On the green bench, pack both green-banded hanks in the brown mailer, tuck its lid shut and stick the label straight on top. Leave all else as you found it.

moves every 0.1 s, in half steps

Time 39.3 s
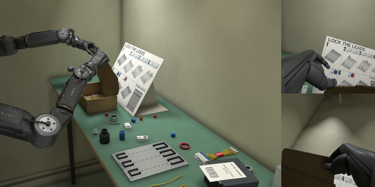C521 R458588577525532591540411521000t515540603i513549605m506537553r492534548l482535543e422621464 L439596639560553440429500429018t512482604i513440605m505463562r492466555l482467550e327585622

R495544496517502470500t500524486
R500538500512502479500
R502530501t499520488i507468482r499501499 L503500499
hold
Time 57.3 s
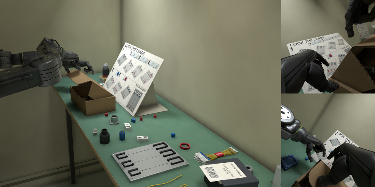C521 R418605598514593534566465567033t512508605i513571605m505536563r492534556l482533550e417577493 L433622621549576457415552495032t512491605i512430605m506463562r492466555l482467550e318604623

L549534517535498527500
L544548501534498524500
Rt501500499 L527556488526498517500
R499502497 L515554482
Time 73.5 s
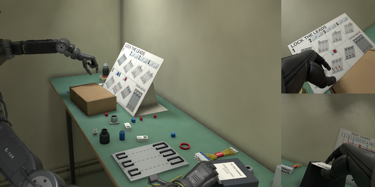C521 R551630426551551570560421513007t513526604i513554605m505536563r492534556l482533550e442625397 L440614613535592485409530472010t513477605i513445606m506463563r492466556l482468550e329586607

Rt500503500i500496500
Rt500504500i500496500
Rt500504500i501495500
Rt500504500i501495500
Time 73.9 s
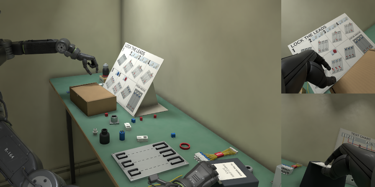C521 R551630426551551570560421513000t513530604i513549605m505536563r492534556l482533550e442625397 L440614613535592485409530472010t513477605i513445606m506463563r492466556l482468550e329586607

Rt500504500i501495500
Rt499504500i500495500
Rt500503500i500499500
Rt500504499i500495498m500500499
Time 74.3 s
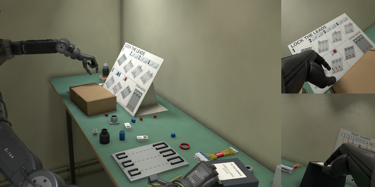C521 R551630426551550570560421513000t512532605i514546606m505536563r492534556l482533550e442625397 L440614613535592485409530472010t513477605i513445606m506463563r492466556l482468550e329586607

Rt501508497i501491496m500500498r500500498l501500498
Rt502512495i502489495m500500497
Rt502513495i502491496m500500497r500500497
Ri502492496m500500497l501500498
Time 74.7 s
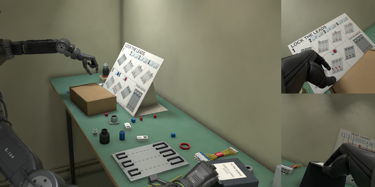C521 R551630426551550570560421513000t512533604i514543605m505537560r492534554l482533548e442625397 L440614613535592485409530472010t513477605i513445606m506463563r492466556l482468550e329586607

Ri501492496m500500497r500500498
Ri501492496r500500498l500500498
Ri501492496m500500497r500500498l500500498
hold
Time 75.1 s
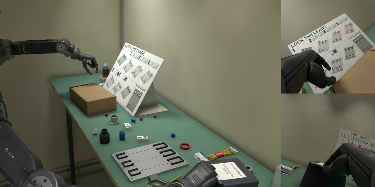C521 R551630426551550570560421513000t512533604i514543605m505537557r492534551l482533546e442625397 L440614613535592485409530472010t513477605i513445606m506463563r492466556l482468550e329586607

Ri501492496m500500498r500500498l500500498
R498498499i501492496m500500498r500500498
R502488501
R508474503
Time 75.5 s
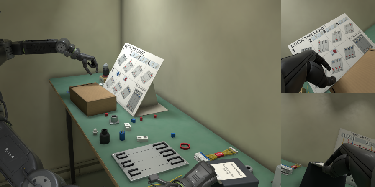C521 R551630426551550570560421513000t512533604i514542605m505537554r492533549l482533544e443625397 L440614613535592485409530472010t513477605i513445606m506463563r492466556l482468550e329586607

R516460503t503511496i502492496m500501499r500501499l500501499
R526448505
R533440507t502512495i501494496
R535434508t501511496r499501499l500501499
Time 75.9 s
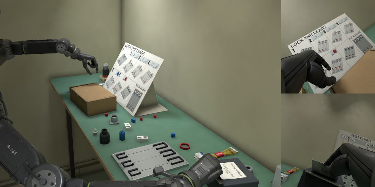C521 R554624427551550570560421513000t514533604i515542605m505538553r492534548l482534544e446621398 L440614613535592485409530472010t513477605i513445606m506463563r492466556l482468550e329586607

R537434511
R539434509t500508497i502490496
R537430509
R533426507t500506498r500501499
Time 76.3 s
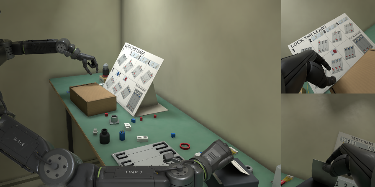C521 R561613429550550570560421513000t514536603i514544605m505538553r491535547l482535543e453612404 L440614613535592485409530472010t513477605i513445606m506463563r492466556l482468550e329586607

R526426505
R518430504
R510448501
hold
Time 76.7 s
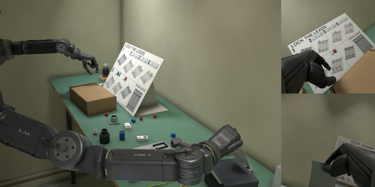C521 R565603429550550570560421513000t514536603i514544605m505538553r491536547l482535543e458603409 L440614613535592485409530472010t513477605i513445606m506463563r492466556l482468550e329586607

hold
hold
hold
R477498511
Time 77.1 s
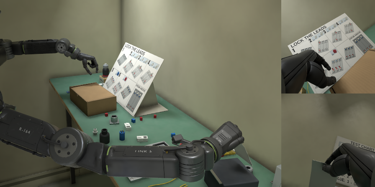C521 R565601429551550570560421513000t514536604i514544605m505538553r491536547l482535543e458602409 L440614613535592485409530472010t513477605i513445606m506463563r492466556l482468550e329586607

R453500526
R421502544500498500500e426582402
R394500562502496501500
R378500578502494501500
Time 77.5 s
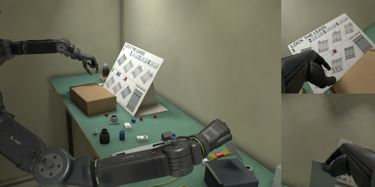C521 R559602433551551569560421513000t514536604i514544605m505538553r491536547l482535543e449612396 L440614613535592485409530472010t513477605i513445606m506463563r492466556l482468550e329587607

R370498588502492501500
R370498594
R373498598502492501500
R376496601504492501500
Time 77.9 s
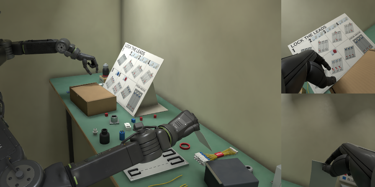C521 R537601448549551571560421514000t514535604i514544605m505538553r491536547l482535543e436610381 L440614613535592484409530472010t513477605i513445606m506463563r492466556l482468550e329587607

R381496605502492501500
R385494606502492501500
R389492605502492501500
R394492605502492501500
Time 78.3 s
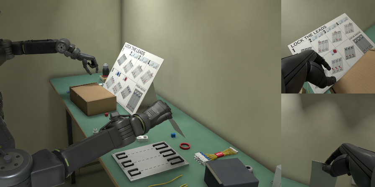C521 R519601465547550573559421516000t514535604i514544605m505538553r491536547l482535543e433599376 L440614613535592485409530472010t513477605i513445606m506463563r492466556l482468550e329587607

R399492609
R403492614501494503500
R406492618501494503500
R409490621501492503500
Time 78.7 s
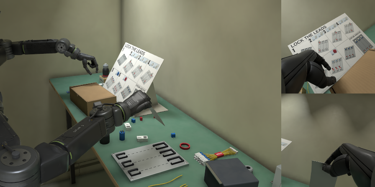C521 R506600480545549575559421516000t514535604i514544605m505538553r491536547l482535543e437600379 L440614613535592485409530472010t513477605i513445606m506463563r492466556l482468550e329587607

R411490622500492500500e559538567
R414490625500492500500e566540584
R418490626500492500500
R419490629
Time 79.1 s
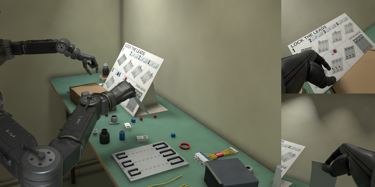C521 R491598502542549577559422518000t514535604i514544605m505538553r491536547l482535543e446606390 L440614613535592485409530472010t513477605i513445606m506463563r492466556l482468550e329587607

R421490629502494501500
R421492629502494501500t499507497i501489495e557542634
R423494630502492501500e548536642
R423494630e540528647
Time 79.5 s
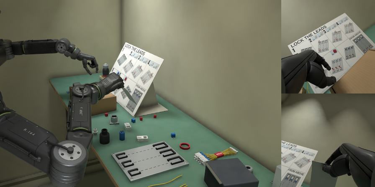C521 R480597520539549578559422519000t513535603i514543605m505538553r491536547l482535543e456613411 L440614613535592485409530472010t513477605i513445606m506463563r492466556l482468550e329587607

R423496630502494501500
R421498629502494501500
R422500627502494501500e503524649
R422504627502494501500e494516646
